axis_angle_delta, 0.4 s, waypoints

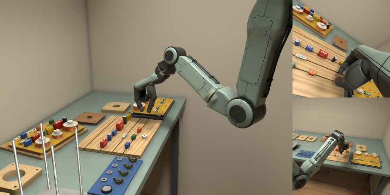R 535 -140 89, 0 0 -100, 100 -10 0, 4, tips 20 40 149, 21 73 151, 8 53 89, -13 48 80. Camera 57 906 503, 39 -87 -30, -91 -41 -1

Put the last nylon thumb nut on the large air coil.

position: -5.0 12.2 -1.4; rotation: 0.03 0.02 -1.00 6.9; gripper: 0.4; thumb: 0.0 0.1 0.0; index: 0.0 0.0 0.0; middle: 0.0 0.0 0.0; ring: 0.0 0.0 0.0
